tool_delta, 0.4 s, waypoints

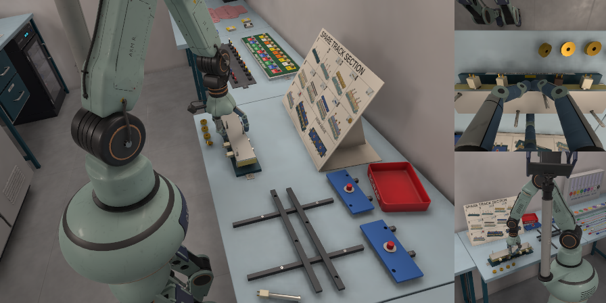R -88 619 853, 0 100 0, 31 0 95, 41, tips 0 -6 146, 6 4 147, -61 36 147. Base. Camera 677, -8 63 77, 99 13 0

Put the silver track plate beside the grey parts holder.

R496502501499500500480t500516490i479488483m528484502 B499500500
